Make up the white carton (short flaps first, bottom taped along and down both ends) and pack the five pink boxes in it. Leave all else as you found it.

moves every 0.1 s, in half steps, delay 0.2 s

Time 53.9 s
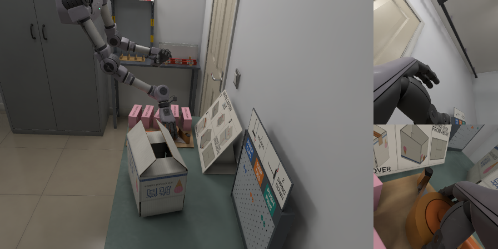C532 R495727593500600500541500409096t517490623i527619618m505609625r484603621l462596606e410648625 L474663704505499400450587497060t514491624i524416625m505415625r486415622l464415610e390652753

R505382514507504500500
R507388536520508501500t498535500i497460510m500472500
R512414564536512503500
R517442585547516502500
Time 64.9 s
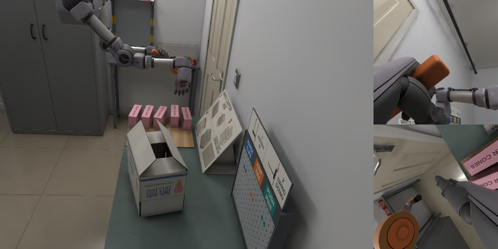C532 R506673658467501594531595509029t556604574i530643597m505653602r480645597l456622585e432633619 L472653677504502400444583500006t515490624i520467578m505470577r490475573l476474578e383655733

R488488496510462443500t499500500 L485450524504494502500
R488490496508462444500 L487452523503496501500
R487490495508462444500 L487454523503498501500
R487488495508462444500 L490452524503498501500
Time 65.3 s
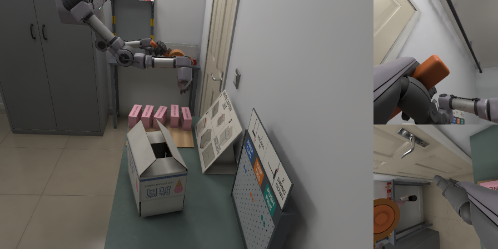C532 R502672656445515582562573528030t558603574i530643597m505653602r480645597l456622585e433632618 L469642683507505400441581499006t515490624i520467578m505470577r490475573l476474578e374656736

R484488494508464444500t497501500 L487452523501498502500
R482490495506464445500t499500500 L487454523
R482488495507462442500t501500500 L487454523500500500500
R483488497508462444500t501500500 L490452524501502502500
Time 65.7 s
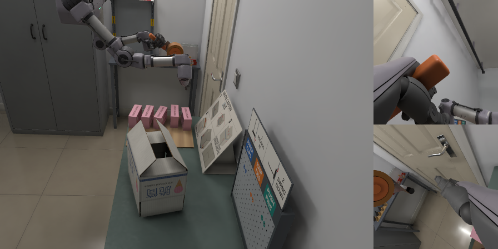C532 R498670654435537566575541551029t555604574i530643597m505653602r480645597l456622585e432633618 L466633688508505400439579499006t515490624i520467578m505470577r490475573l476474578e370656742

R482488495507462442500 L488450525499502503500
R481488493507462442500 L488452525498502501500
R479488495508462444500 L488454522498502501500
R479488495508462444500 L488454522498504501500
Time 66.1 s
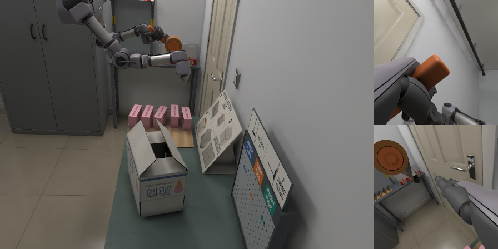C532 R495669653440562550568507573029t556604574i530643597m505653602r480645597l456622585e428636617 L464623693507505400436577499006t515490624i520467578m505470577r490475573l476474578e368654751

R479490495506464445500 L490452524498506501500
R478490493506464445500 L488452525498506501500
R478492493508462444500 L490454524499506503500
R478492493508462444500 L488454522498508504500
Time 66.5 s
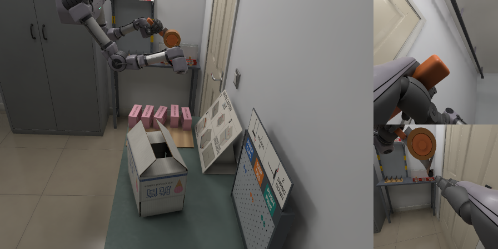C532 R491667651459582539542479588029t556604574i530643597m505653602r480645597l456622585e424640616 L461613698504503400434575500006t515490624i520467578m505470577r490475573l476474578e368651762

R477492494508464444500 L488452522498510504500
R477492491506464445500 L490454524498510504500
R483494492504472456500 L491464518497508502500
R493498497503486479500 L497482509
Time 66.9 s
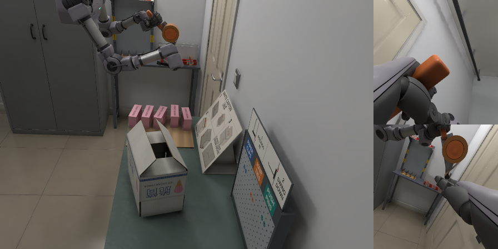C532 R487666649486592536504464593029t556604574i530643597m505653602r480645597l456622585e418643615 L458603703497501400430572502006t515490624i520467578m505470577r490475573l476474578e371644778

hold
hold
hold
L502498499502500496500 B501499498
